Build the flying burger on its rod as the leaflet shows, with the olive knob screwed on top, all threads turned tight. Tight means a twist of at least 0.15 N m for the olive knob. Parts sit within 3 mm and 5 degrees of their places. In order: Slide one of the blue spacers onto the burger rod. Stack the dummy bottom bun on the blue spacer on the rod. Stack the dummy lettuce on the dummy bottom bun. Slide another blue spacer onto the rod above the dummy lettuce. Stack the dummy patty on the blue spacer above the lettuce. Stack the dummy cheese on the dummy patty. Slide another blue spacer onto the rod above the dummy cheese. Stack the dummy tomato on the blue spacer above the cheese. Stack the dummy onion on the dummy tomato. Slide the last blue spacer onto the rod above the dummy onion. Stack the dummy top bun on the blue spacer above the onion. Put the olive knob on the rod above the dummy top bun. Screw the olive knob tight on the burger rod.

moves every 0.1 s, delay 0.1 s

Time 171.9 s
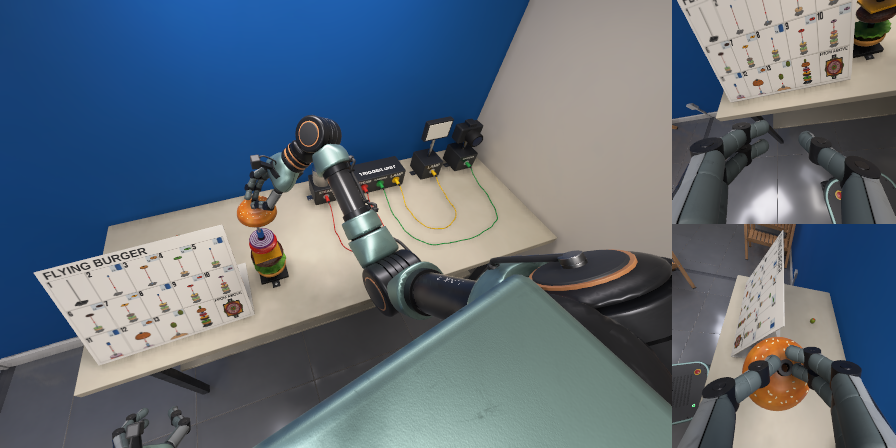C552 R448620365431572492464475590008t500488645i512510645m488515647e525613307 L412660259464569563593527524032t500525646i512476647m488476647e472604154 E470552

R503498499
hold
R500499499
R500500499
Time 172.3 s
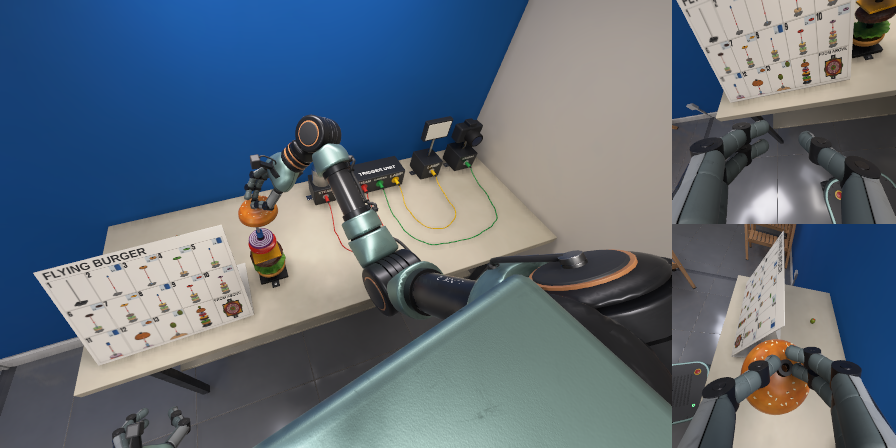C552 R448620365430572493464475590008t500488645i512510645m488515647e524613307 L412660259464569563593527524032t500525646i512476647m488476647e471604154 E470552

hold
hold
hold
R494501497500497500500
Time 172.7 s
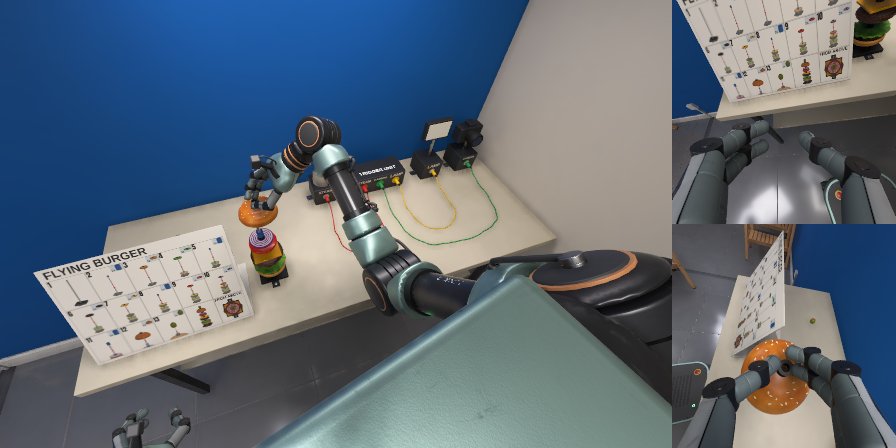C552 R448620365430572493464475590008t500488645i512510645m488515647e525613307 L412660259464569563593527524032t500525646i512476647m488476647e472604154 E470552

R487503496500495500500
R489502497
R496500499501499500500
hold
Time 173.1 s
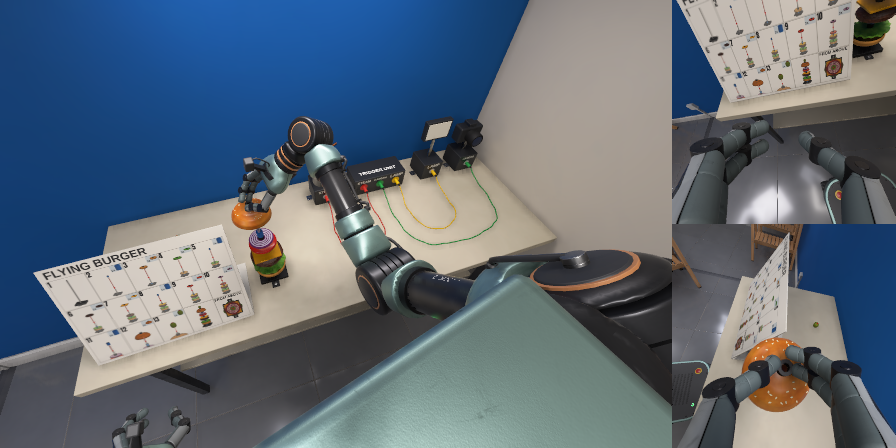C552 R444622364431572489460475588008t500488645i512510645m488515647e522611307 L412660259464569563593527524032t500525646i512476647m488476647e472604154 E470552

R502498498
hold
R501499499
R501502500
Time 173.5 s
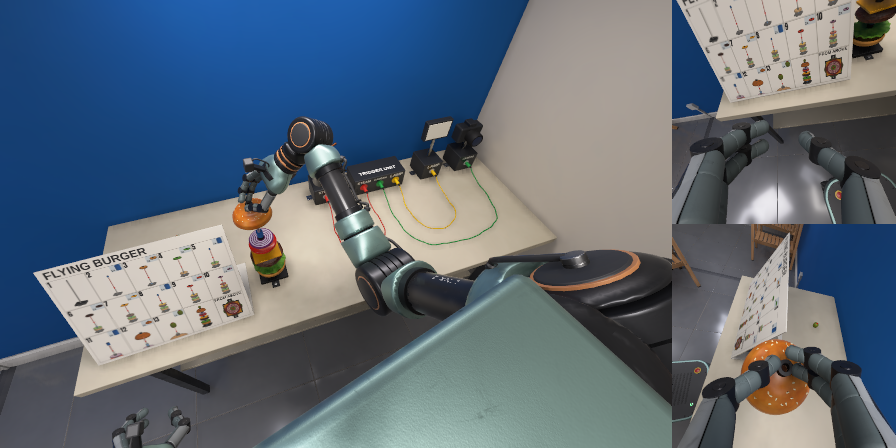C552 R444622364431572490460474588008t500488645i512510645m488515647e521611307 L412660259464569563593527524032t500525646i512476647m488476647e471604154 E470552

R501504501
R501505500
R501504499
R501504499
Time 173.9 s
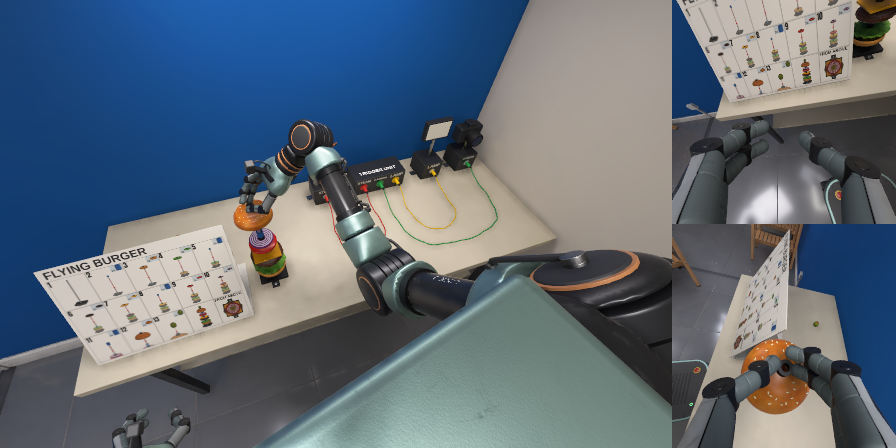C552 R444624364431572490460474588008t500488645i512510645m488515647e522612307 L412660259464569563593527524032t500525646i512476647m488476647e472604154 E470552

R501503499
hold
hold
hold
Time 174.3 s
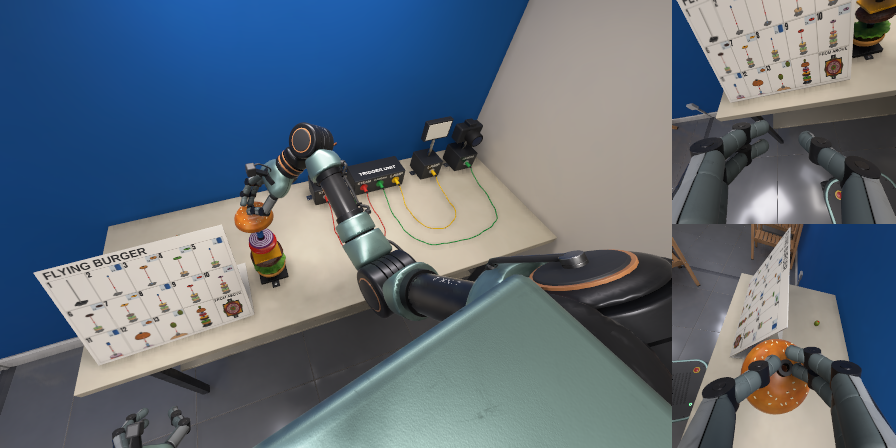C552 R444625364431572490460474588008t500488645i512510645m488515647e522612306 L412660259464569563593527524032t500525646i512476647m488476647e472604154 E470552

R501499499
hold
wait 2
R501505498
R501513498t500504499m500493497
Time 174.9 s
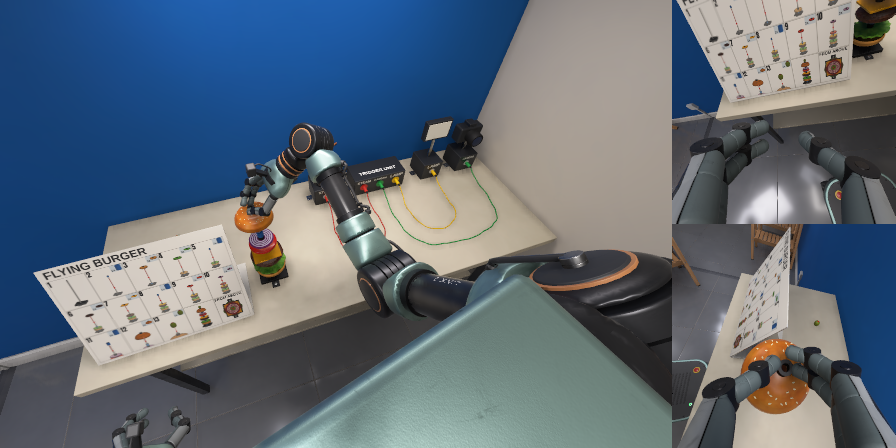C552 R444625364431572490460474588008t500488645i512510645m488515647e522612306 L412660259464569563593527524032t500525646i512476647m488476647e472604154 E470552

R501517498
R501517498
R501516498
R501515498
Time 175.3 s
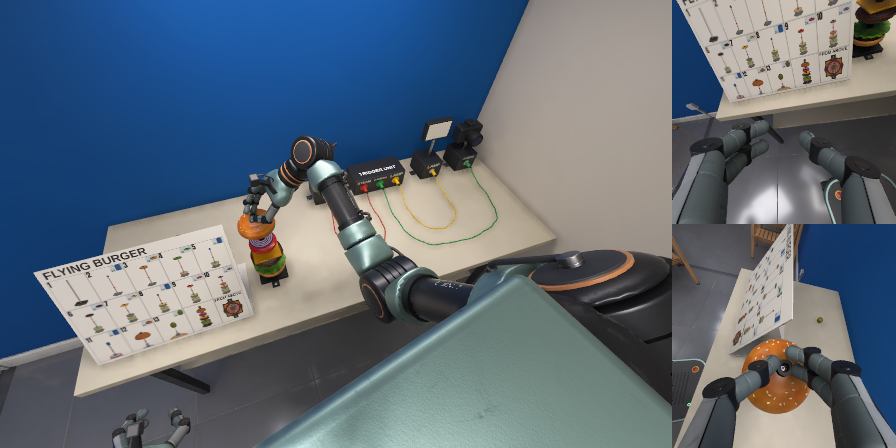C552 R445633364431572489460474588008t500487646i512510645m488514647e523614304 L412660259464569563593527524032t500525646i512476647m488476647e472604154 E470552

R501512499
R501508499
R501503499
R501500499
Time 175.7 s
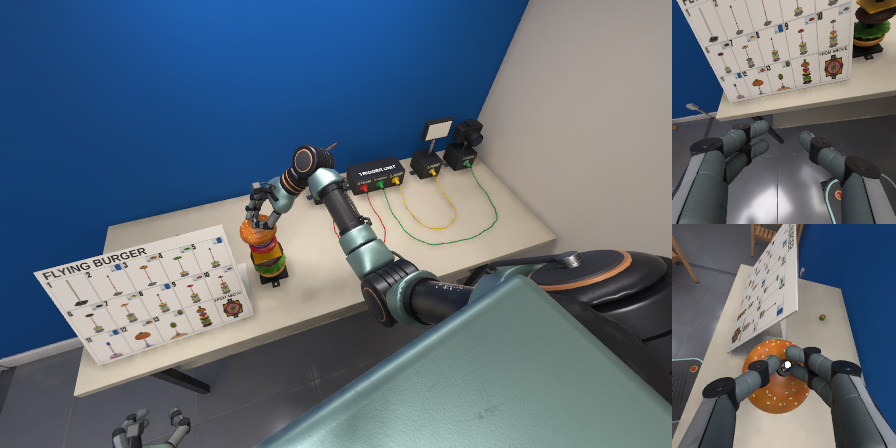C552 R445638364431572490460474588008t500487646i512510645m488514647e524615303 L412660259464569563593527524032t500525646i512476647m488476647e472604154 E470552

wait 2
Rt500502499m500497499
Rt500499500m500499500
Rt500498500i500502500m500501500
Rt500497500i500503500m500503500
Rt500496500i500505500m500504500
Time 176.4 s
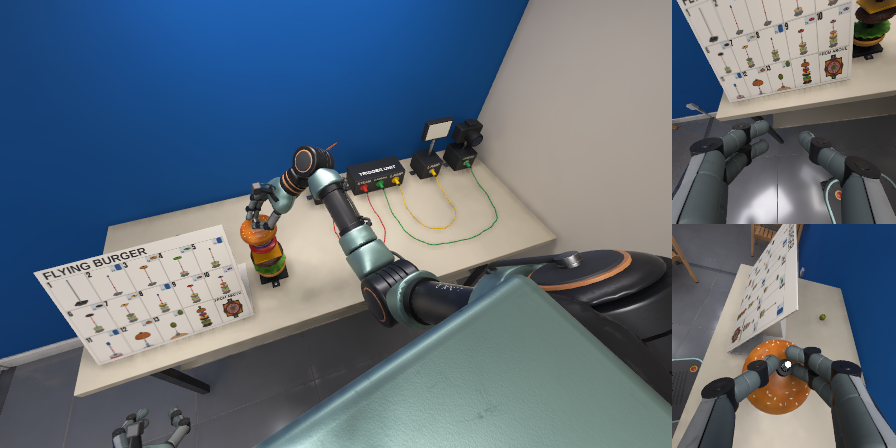C552 R445638364431572490460474588010t500486646i512510645m488515647e524615303 L412660259464569563593527524032t500525646i512476647m488476647e472604154 E470552

Rt500491500i500509501m500508500
Rt500488500i500510501
Rt500489499i500509501
Rt500492499
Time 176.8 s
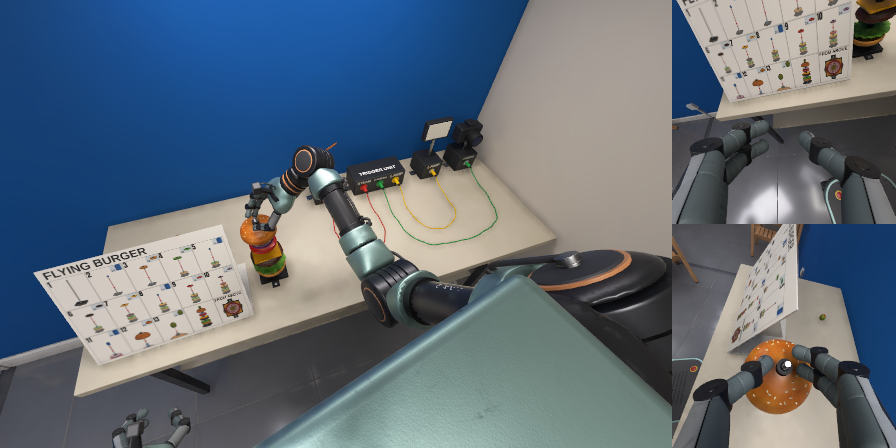C552 R445638364431572490460474588025t500478646i512518646m488522647e524615303 L412660259464569563593527524032t500525646i512476647m488476647e471604154 E470552

Rt500498500
Rt500503500
hold
R500498499
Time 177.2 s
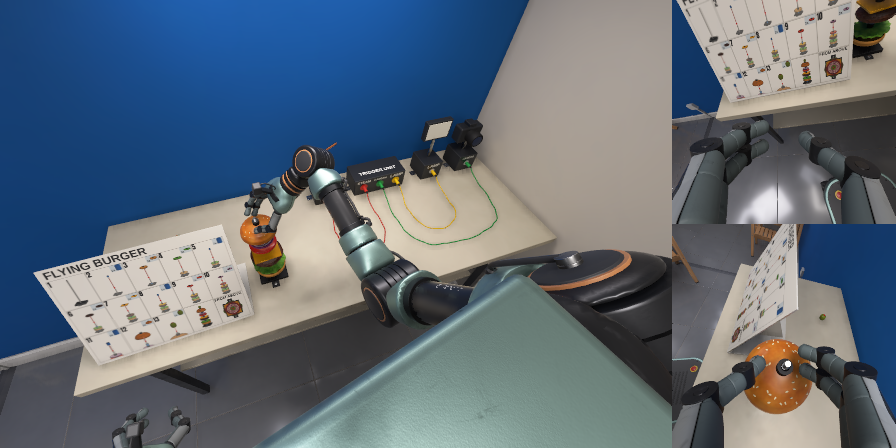C552 R445638364431572490460474588034t500473645i512523646m488524647e524615303 L412660259464569563593527524032t500525646i512476647m488476647e471604154 E470552

R500497500
R502496501
R504494502
R508490504
